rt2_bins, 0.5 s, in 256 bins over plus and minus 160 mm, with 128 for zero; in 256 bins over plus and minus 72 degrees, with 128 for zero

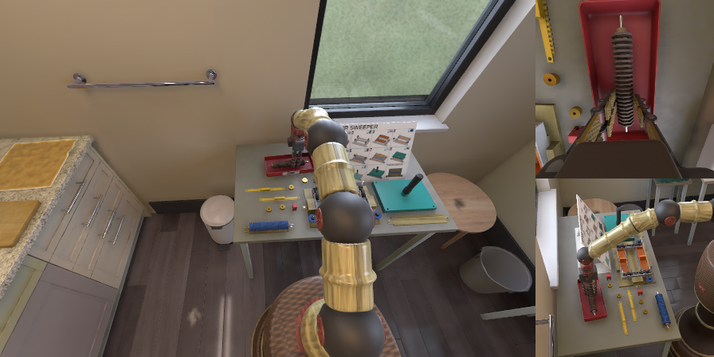R 787 -185 40, 0 0 -100, 99 -13 0, 34. Base. Camera 54 169 951, 58 -16 -80, -27 -96 0

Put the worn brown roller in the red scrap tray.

0 128 128 128 128 128 128 167 128 128 128
